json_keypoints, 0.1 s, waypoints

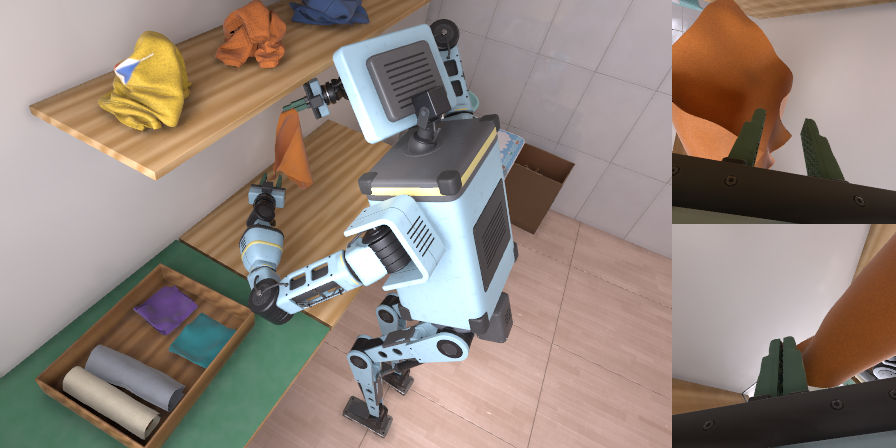R 584 -88 388, 68 62 -39, -48 -3 -88, 2. L 583 -11 165, 45 -89 -4, 89 45 0, 38. Base. Camera -134 970 1149, 31 -65 -69, -85 -51 10
{"right": {"points": [502.3, -162.7, 434.9, 589.1, -87.9, 397.4, 578.7, -88.6, 378.3]}, "left": {"points": [528.9, 95.9, 170.5, 608.5, 1.7, 165.2, 556.5, -24.3, 165.2]}, "base": [0.0, 0.0, 0.000]}

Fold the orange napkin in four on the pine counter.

{"right": {"points": [502.2, -162.4, 434.9, 588.0, -87.0, 397.0, 578.6, -87.8, 379.4]}, "left": {"points": [527.9, 96.8, 170.4, 601.8, -0.2, 165.0, 561.6, -20.4, 165.0]}, "base": [0.0, -0.3, 0.000]}
